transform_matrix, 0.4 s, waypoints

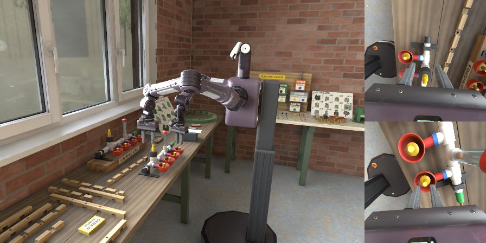R 435 40 105, 0 0 -100, 96 -28 0, 21. L 521 341 203, 0 0 -100, 100 -2 0, 45. Base. Camera -55 1563 692, 29 -92 -27, -95 -30 2
right matrix: 0.278 0.961 0.003 0.435 0.961 -0.278 -0.004 0.040 -0.003 0.004 -1.000 0.105; gripper: 0.021
left matrix: 0.022 1.000 -0.002 0.521 1.000 -0.022 -0.001 0.341 -0.001 -0.002 -1.000 0.203; gripper: 0.045
base: 0.000 0.000 0.000

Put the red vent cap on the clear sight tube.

right matrix: 0.272 0.962 -0.005 0.428 0.962 -0.272 0.003 0.028 0.001 -0.006 -1.000 0.215; gripper: 0.045
left matrix: 0.023 1.000 -0.002 0.521 1.000 -0.023 0.004 0.341 0.004 -0.002 -1.000 0.203
base: 0.000 0.001 0.000
